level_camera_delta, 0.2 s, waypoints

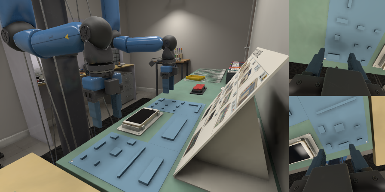R -112 189 403, 0 100 1, -62 1 -79, 60. L 115 215 772, 0 100 0, -50 0 -87, 59. Base. Camera 282, -1 30 95, 100 4 0

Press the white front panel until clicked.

R493496485499485501500 L500500500500500500500 B500500500
